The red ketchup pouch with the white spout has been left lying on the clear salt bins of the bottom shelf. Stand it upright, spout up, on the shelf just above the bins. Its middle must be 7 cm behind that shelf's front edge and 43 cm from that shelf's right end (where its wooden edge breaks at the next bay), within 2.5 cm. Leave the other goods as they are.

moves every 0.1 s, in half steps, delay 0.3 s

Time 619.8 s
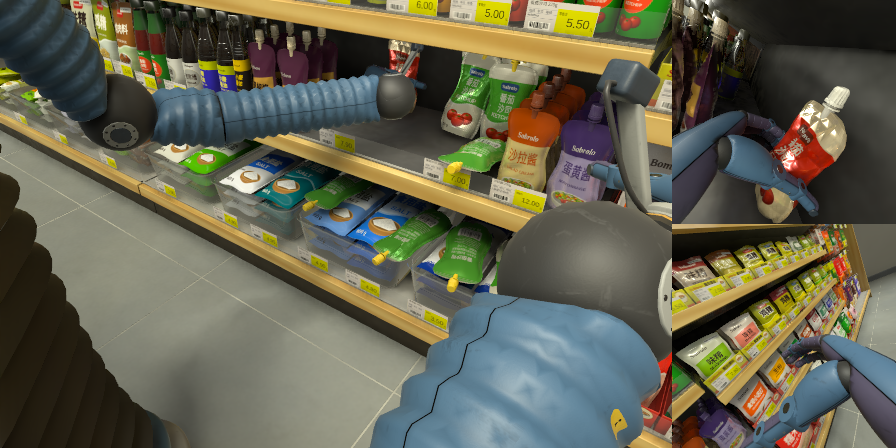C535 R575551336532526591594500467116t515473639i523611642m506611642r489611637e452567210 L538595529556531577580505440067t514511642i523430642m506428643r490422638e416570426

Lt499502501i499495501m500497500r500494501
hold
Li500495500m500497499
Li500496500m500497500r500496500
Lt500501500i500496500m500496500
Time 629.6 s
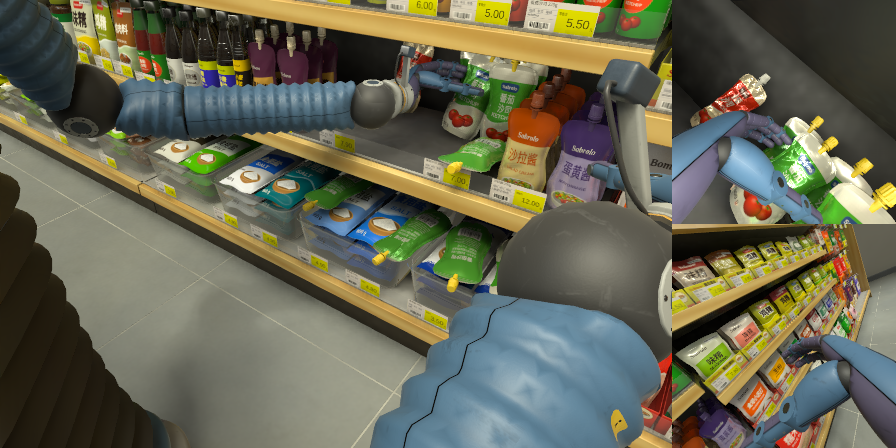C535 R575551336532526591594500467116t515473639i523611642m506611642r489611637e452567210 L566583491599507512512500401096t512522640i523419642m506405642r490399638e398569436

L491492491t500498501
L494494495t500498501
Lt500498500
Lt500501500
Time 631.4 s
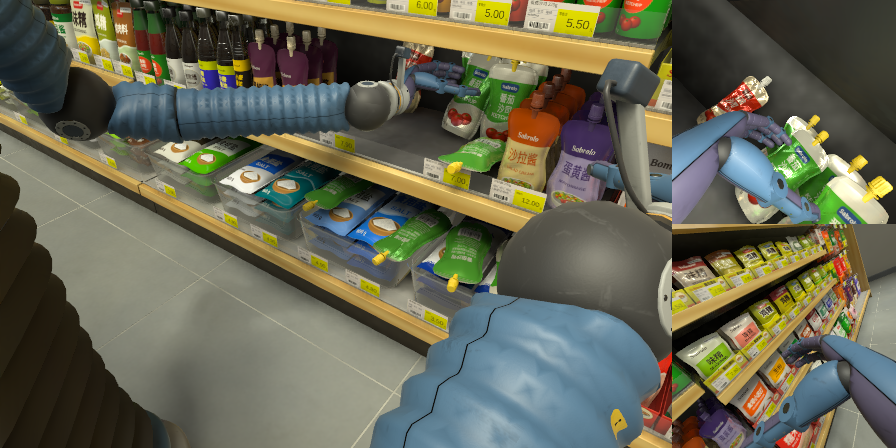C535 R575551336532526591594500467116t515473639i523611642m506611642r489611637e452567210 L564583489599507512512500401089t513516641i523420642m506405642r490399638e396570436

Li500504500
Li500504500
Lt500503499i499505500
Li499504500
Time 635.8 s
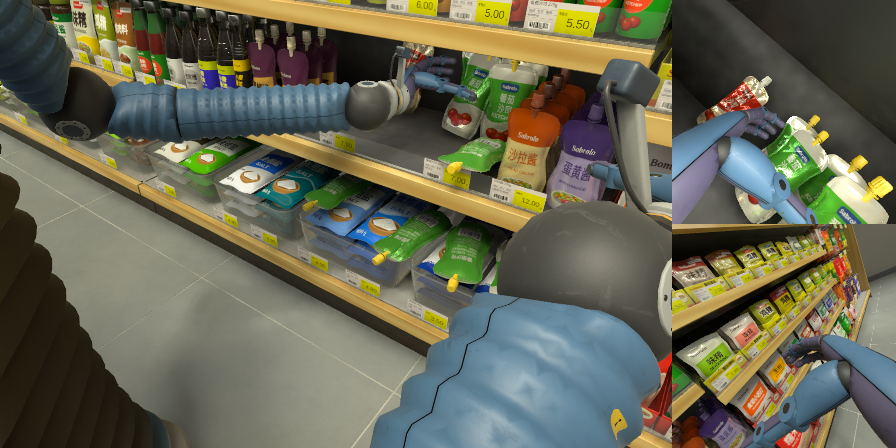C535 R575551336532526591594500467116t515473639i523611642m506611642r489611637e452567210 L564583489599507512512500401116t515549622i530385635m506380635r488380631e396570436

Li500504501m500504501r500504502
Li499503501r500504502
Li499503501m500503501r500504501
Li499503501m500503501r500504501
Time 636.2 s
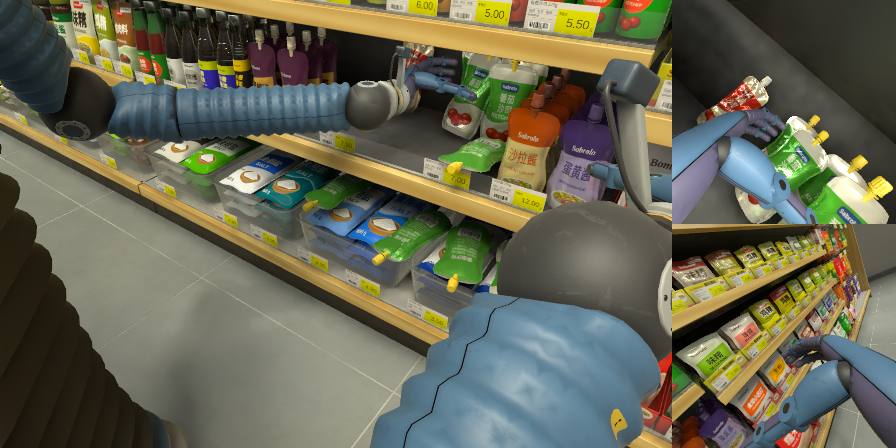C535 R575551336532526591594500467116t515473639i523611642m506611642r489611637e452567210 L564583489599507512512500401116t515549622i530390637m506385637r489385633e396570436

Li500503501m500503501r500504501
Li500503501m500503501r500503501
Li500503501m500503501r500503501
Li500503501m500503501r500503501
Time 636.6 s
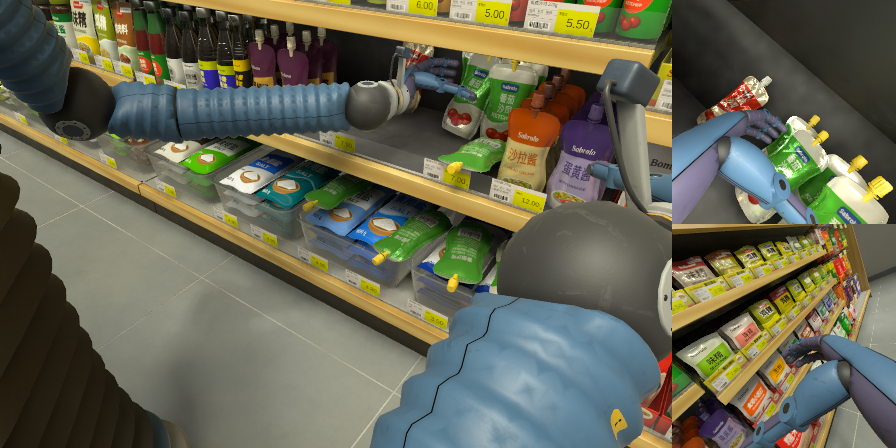C535 R575551336532526591594500467116t515473639i523611642m506611642r489611637e452567210 L564583489599507512512500401116t515549622i529394638m506388638r489390635e396570436

Li499503501m500503501r500503501
Li499503501m500503501r500503501
Li499503501m500503501r500503501
Li500504501m500503501
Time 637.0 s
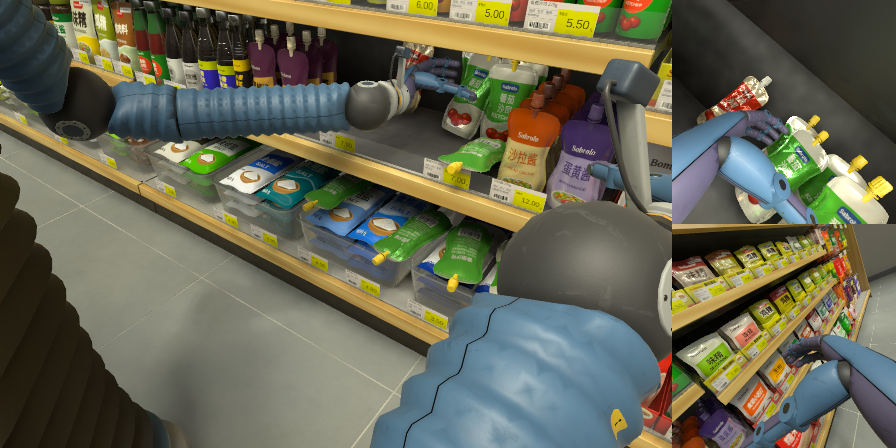C535 R575551336532526591594500467116t515473639i523611642m506611642r489611637e452567210 L564583489599507512512500401116t515549622i529398639m506392639r489394636e396570436

Li500504501m500504501
Li500504501m500504501
Li499504501m500504501
Li499504501m500504501
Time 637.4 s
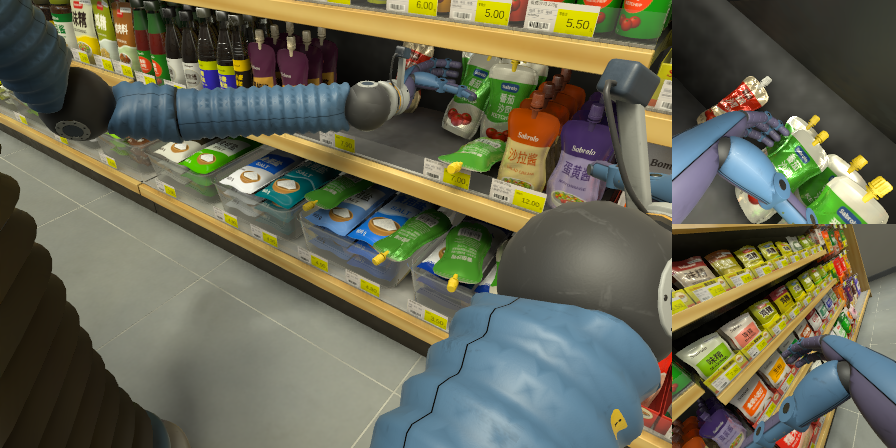C535 R575551336532526591594500467116t515473639i523611642m506611642r489611637e452567210 L564583489599507512512500401116t515549622i528403641m506396641r489397637e396570436

Li499504501m500504501
Li500504501
Li500504500
Li500505500
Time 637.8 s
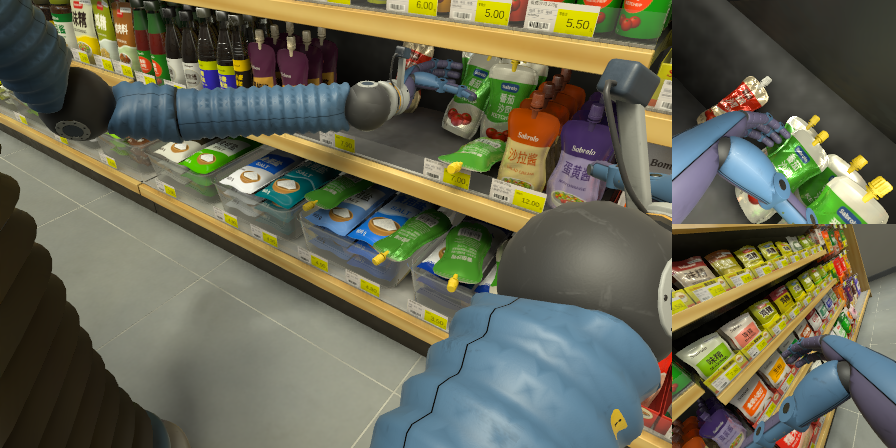C535 R575551336532526591594500467116t515473639i523611642m506611642r489611637e452567210 L564583489599507512512500401116t515549622i527408642m506402642r489397637e396570436

Li499504500
Li499504501
Li499503501
Li500504500
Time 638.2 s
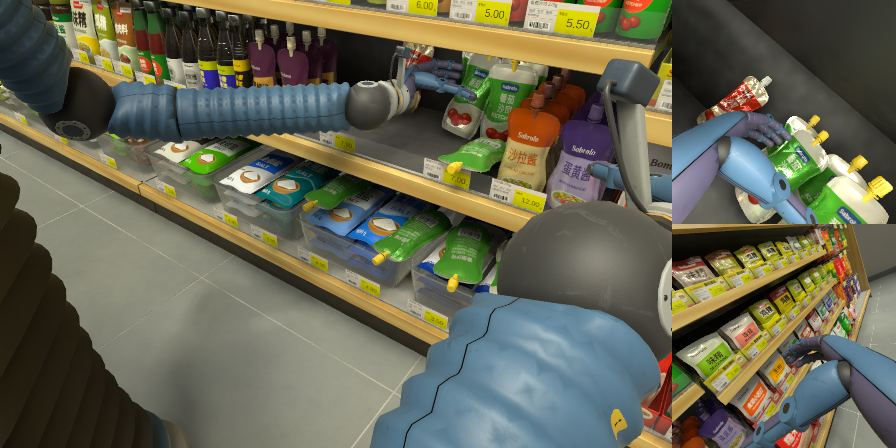C535 R575551336532526591594500467116t515473639i523611642m506611642r489611637e452567210 L564583489599507512512500401116t515549622i527413642m506403642r489397637e396570436

Li500505500
Li499504500
Li499504500
Li499504500
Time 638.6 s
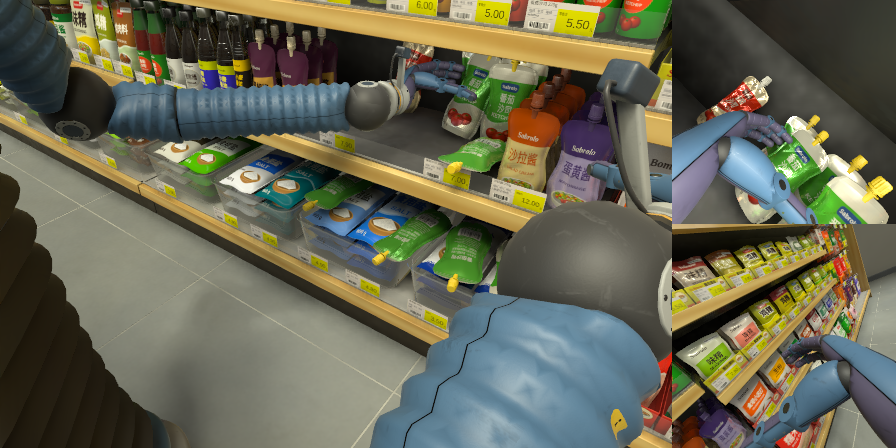C535 R575551336532526591594500467116t515473639i523611642m506611642r489611637e452567210 L564583489599507512512500401116t515549622i526418643m506403642r489397637e396570436

Li500504500
Li500504500
Li500504500
Li499504500
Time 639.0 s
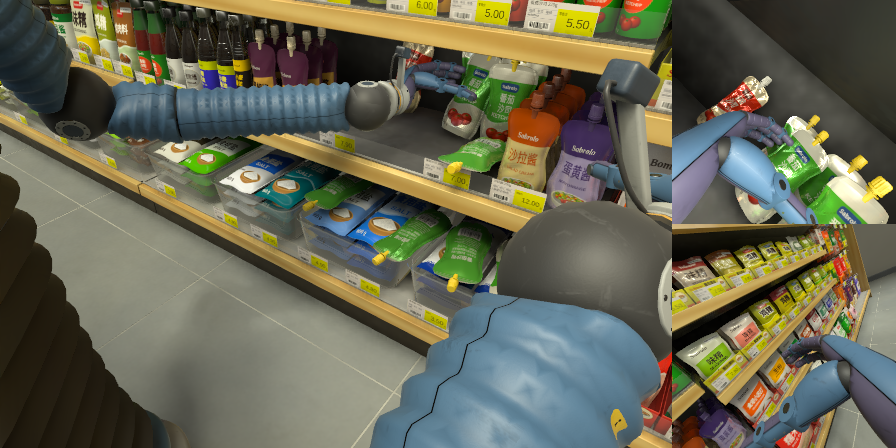C535 R575551336532526591594500467116t515473639i523611642m506611642r489611637e452567210 L564583489599507512512500401116t515549622i525424643m506403642r489397637e396570436

Li499504500
L498494499500498500500i499504500
L495492502503496503500i500504500
L489490506507492508500i500504500
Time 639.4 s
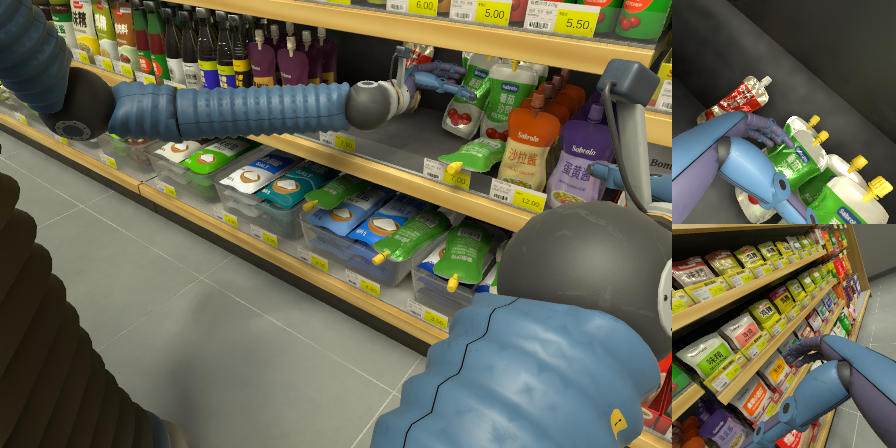C535 R575551336532526591594500467116t515473639i523611642m506611642r489611637e452567210 L564583489599507512512500401116t515549622i524429643m506403642r489397637e396570436

L481488513515488511500i499504500
L477488516520486514500i499504499
L475486517523484517500e495494511
L479484517522484519500
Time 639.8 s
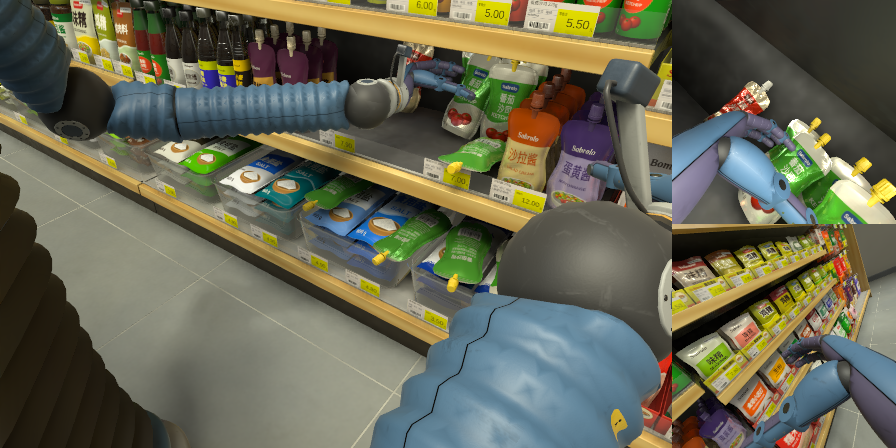C535 R575551336532526591594500467116t515473639i523611642m506611642r489611637e452567210 L562582491598511518517506402116t515549622i524434643m506403642r489397637e395570436

L485482518521486521500i500501500
L495482515519486520500
L504482515519488522500
L514480513518488524500
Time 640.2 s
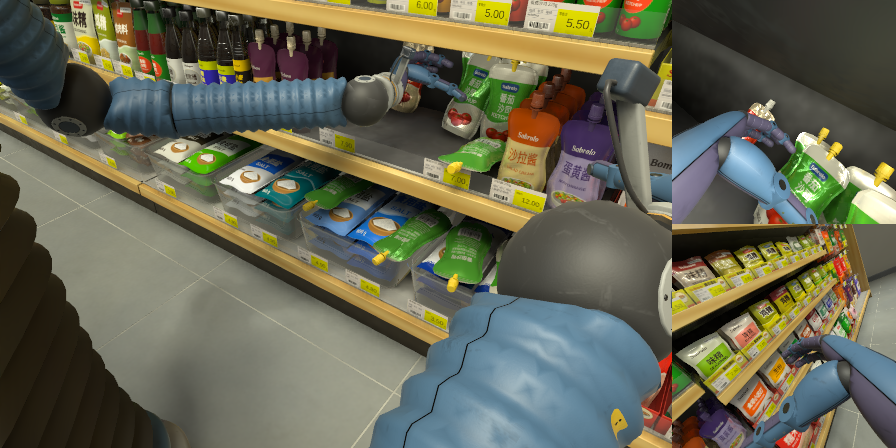C535 R575551336532526591594500467116t515473639i523611642m506611642r489611637e452567210 L557580496593521531525525407115t515549622i523437642m506403642r489397637e394569438

L521478512519490526500
L527478508516492527500
L529478509516492527500
L529478509516492527500
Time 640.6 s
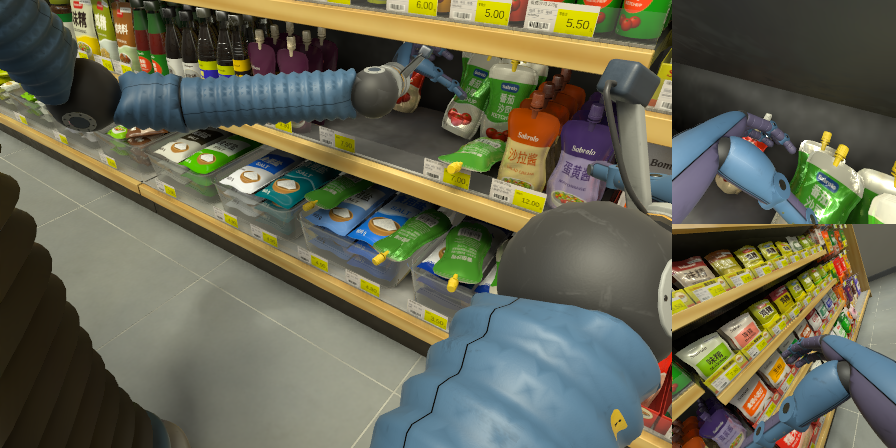C535 R575551336532526591594500467116t515473639i523611642m506611642r489611637e452567210 L559578499585531542527542413114t515549622i523437642m506403642r489397637e400567440

L529478509514492526500
L525480507512492523500
L518486504509494515500
L508490502505498509500
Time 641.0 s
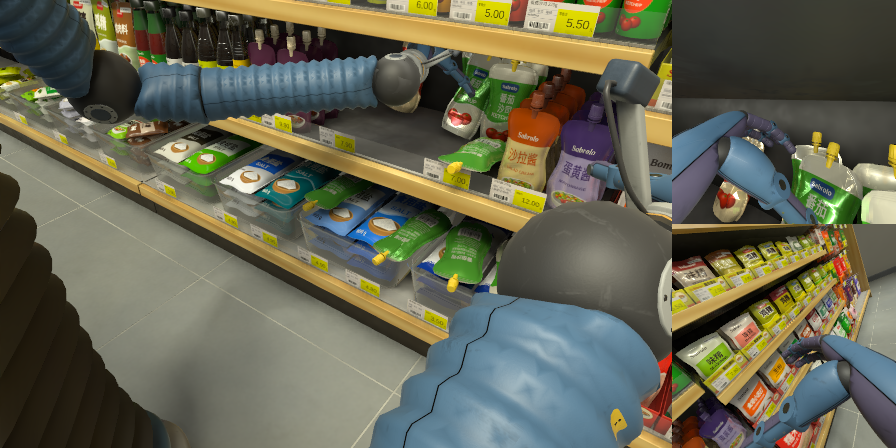C535 R575551336532526591594500467116t515473639i523611642m506611642r489611637e452567210 L565575502575542551522556420114t515549622i523437642m506403642r489397637e409564441

L503492499503500503500
hold
hold
hold
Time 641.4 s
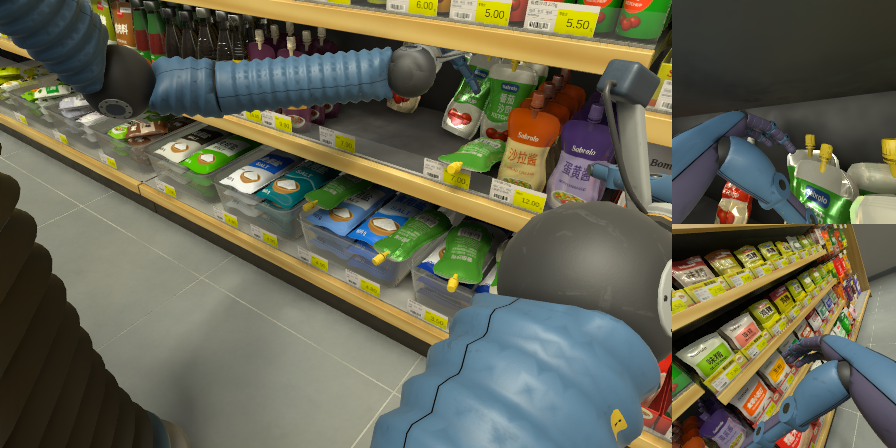C535 R575551336532526591594500467116t515473639i523611642m506611642r489611637e452567210 L568573503570546555520561424114t515549622i523437642m506403642r489397637e413563441

hold
L505496502499498502500
L512498503500496504500
L514498502499496506500
L515500500499498506500
L513502501500498504500
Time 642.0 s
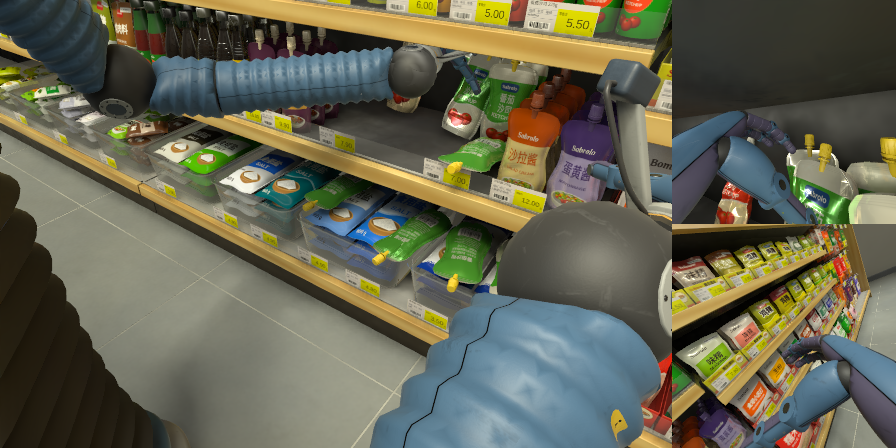C535 R575551336532526591594500467116t515473639i523611642m506611642r489611637e452567210 L569574503569546555520561424114t515549622i523437642m506403642r489397637e415563441

L509508500500498504500
L506508496500500504500e515494500
L506506496500500504500
L504506495
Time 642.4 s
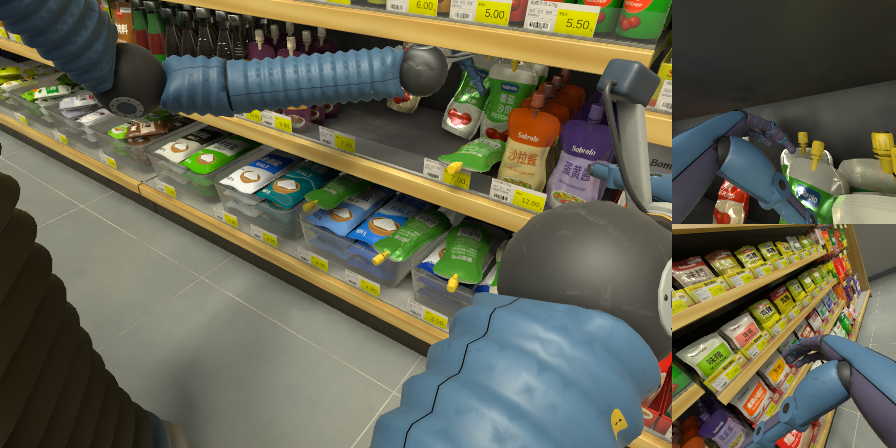C535 R575551336532526591594500467116t515473639i523611642m506611642r489611637e452567210 L571576504566549556519562424114t515549622i523437642m506403642r489397637e419562439

L502508492499500502500
L498506490
L496502489
L492500488
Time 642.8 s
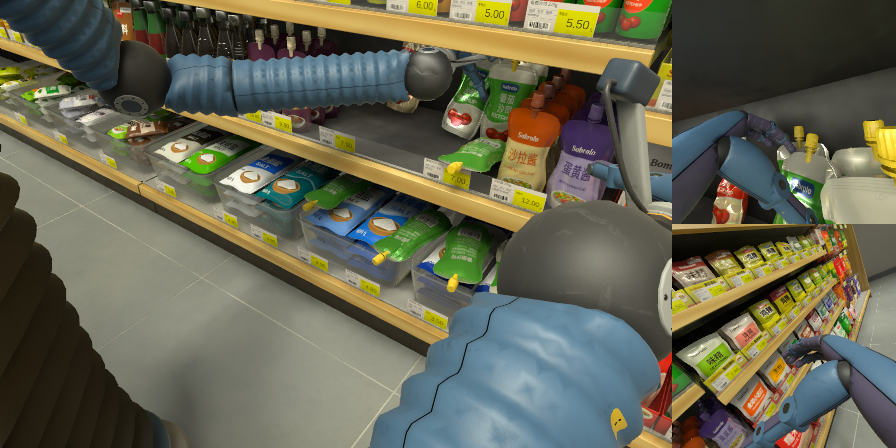C535 R575551336532526591594500467116t515473639i523611642m506611642r489611637e452567210 L573578503565551557517562424115t515549622i523437642m506403642r489397637e420562439

L491496487
L489494486
L487494485
L487496485
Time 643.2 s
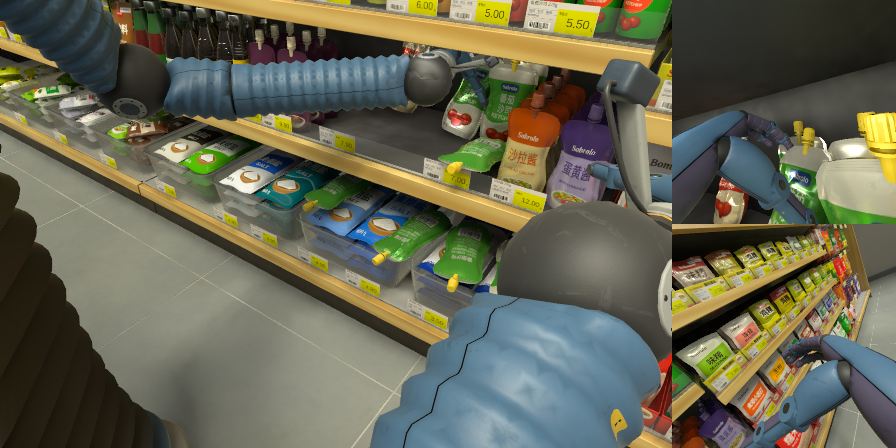C535 R575551336532526591594500467116t515473639i523611642m506611642r489611637e452567210 L572580501565552556517562424115t515549622i523436642m506403642r489397637e419563438

L487496485
L487494485
L486494487503502499500
L488492488
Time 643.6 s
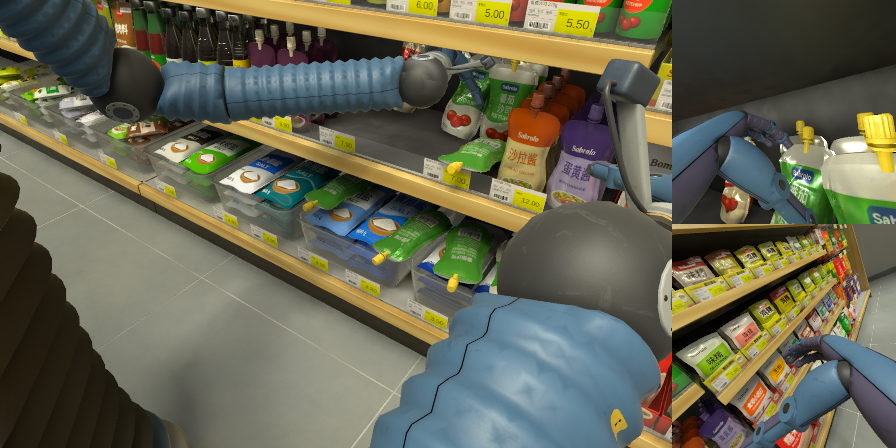C535 R575551336532526591594500467116t515473639i523611642m506611642r489611637e452567210 L569579499565552556517562424115t515549622i523436642m506403642r489397637e416564438

L486494487
L486494487501502498500
L488494488
hold
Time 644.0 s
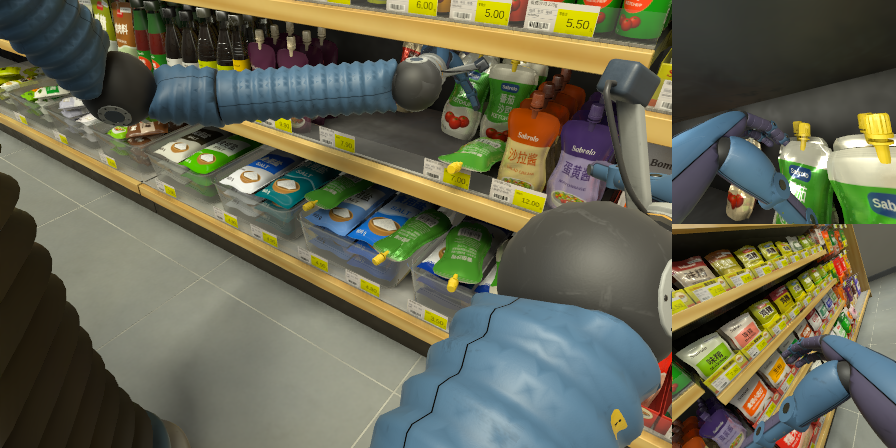C535 R575551336532526591594500467116t515473639i523611642m506611642r489611637e452567210 L567579496565551556516563424115t515549622i523437642m506403642r489397637e413565437

hold
hold
hold
hold
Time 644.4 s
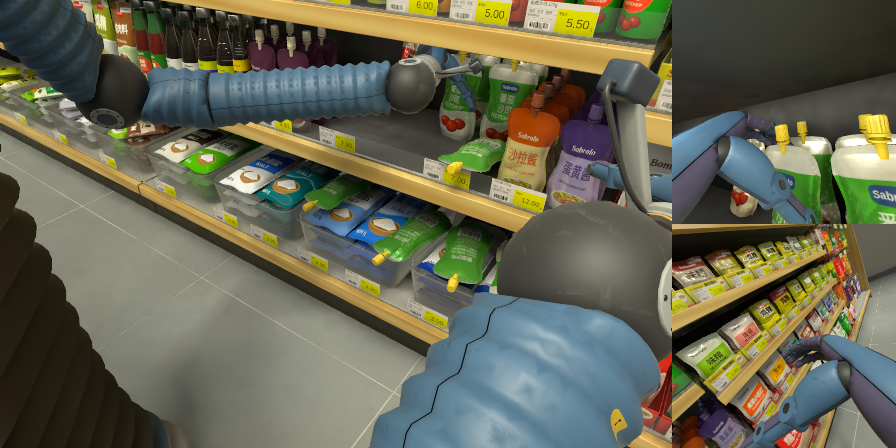C535 R575551336532526591594500467116t515473639i523611642m506611642r489611637e452567210 L565579494566550556516563424115t515549622i523437642m506403642r489397637e411566437

hold
hold
hold
hold
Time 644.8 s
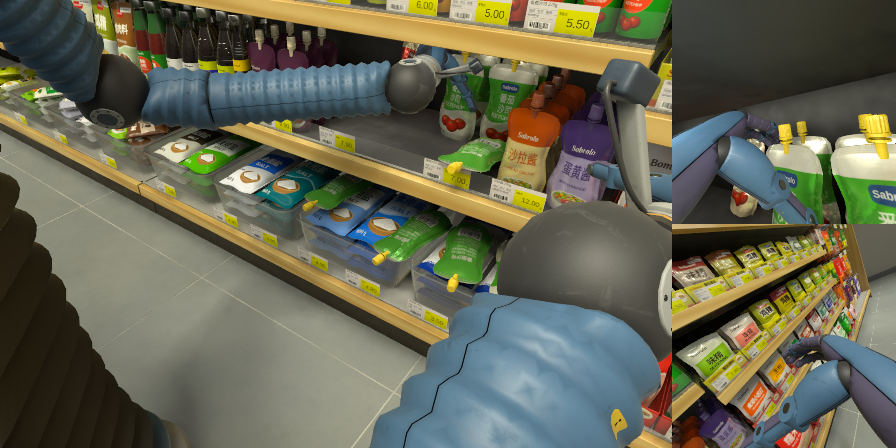C535 R575551336532526591594500467116t515473639i523611642m506611642r489611637e452567210 L565579494566550556516563424115t515549622i523437642m506403642r489397637e411566437

hold
hold
hold
hold
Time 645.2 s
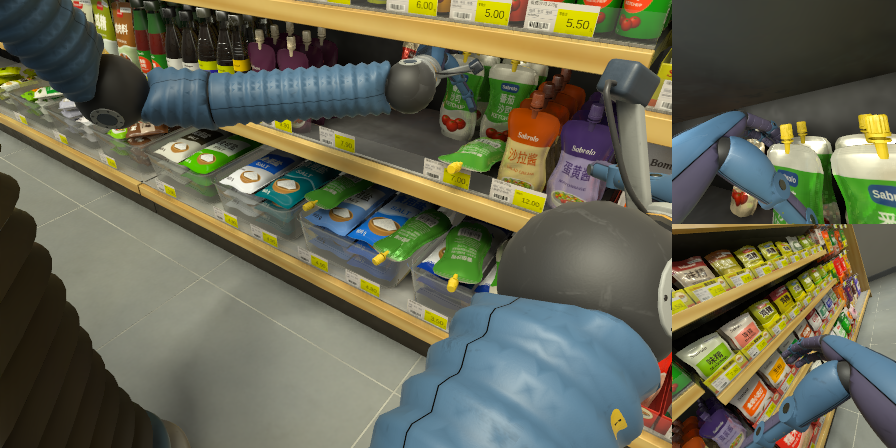C535 R575551336532526591594500467116t515473639i523611642m506611642r489611637e452567210 L565579494566550556516563424115t515549622i523437642m506403642r489397637e411566437

hold
hold
hold
hold
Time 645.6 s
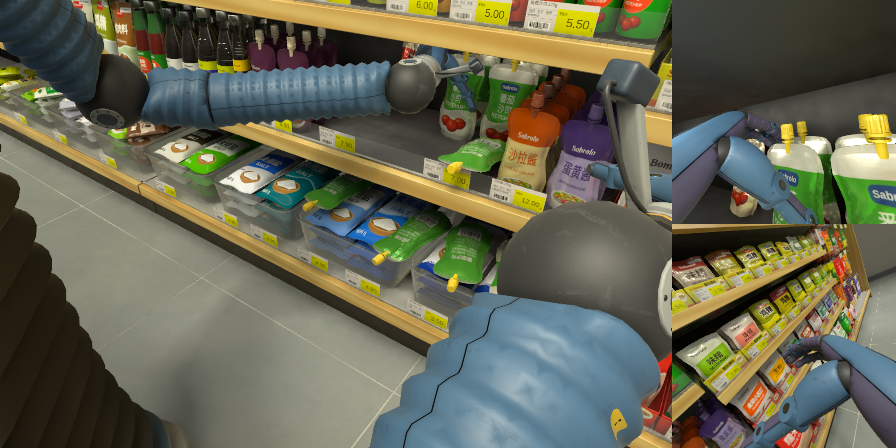C535 R575551336532526591594500467116t515473639i523611642m506611642r489611637e452567210 L565579494566550556516563424115t515549622i523437642m506403642r489397637e411566437

hold
hold
hold
hold
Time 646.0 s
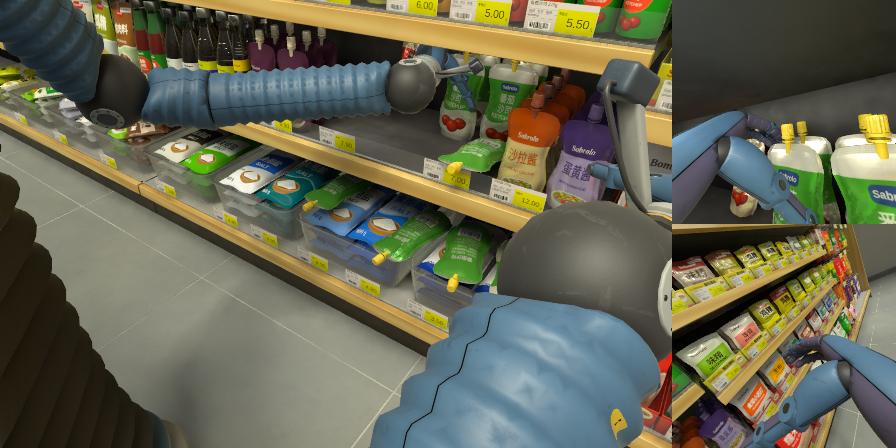C535 R575551336532526591594500467116t515473639i523611642m506611642r489611637e452567210 L565579494566550556516563424115t515549622i523437642m506403642r489397637e411566437

hold
hold
hold
hold
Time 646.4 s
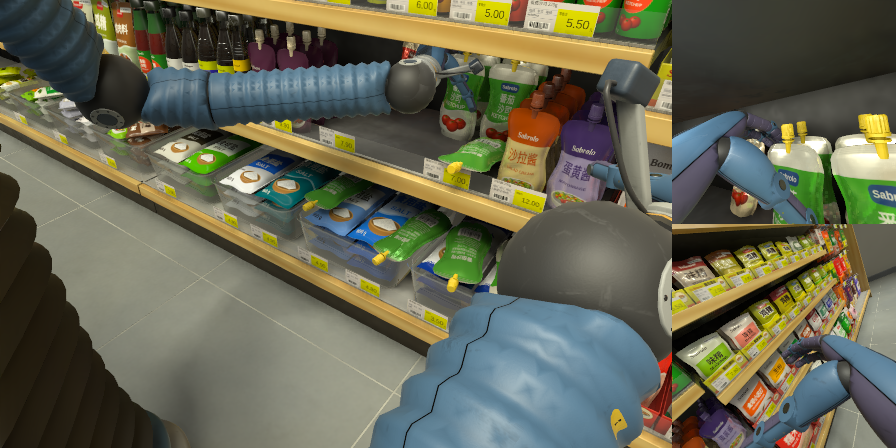C535 R575551336532526591594500467116t515473639i523611642m506611642r489611637e452567210 L565579494566550556516563424115t515549622i523437642m506403642r489397637e411566437

hold
hold
hold
hold
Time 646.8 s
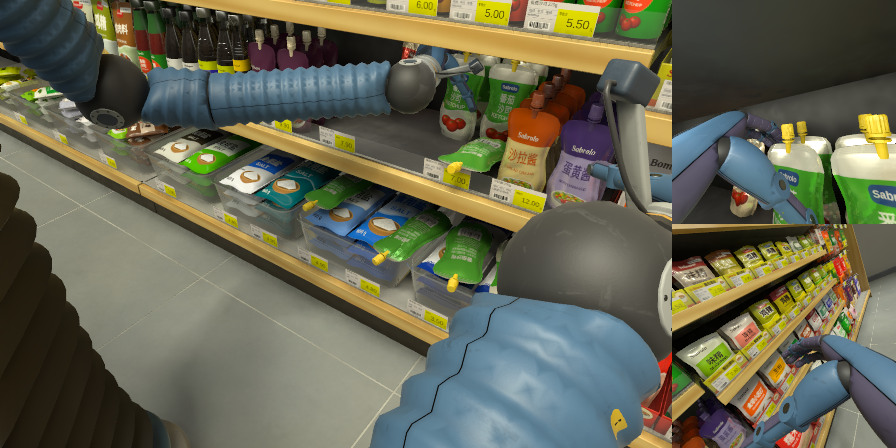C535 R575551336532526591594500467116t515473639i523611642m506611642r489611637e452567210 L565579494566550556516563424115t515549622i523437642m506403642r489397637e411566437

hold
hold
hold
hold
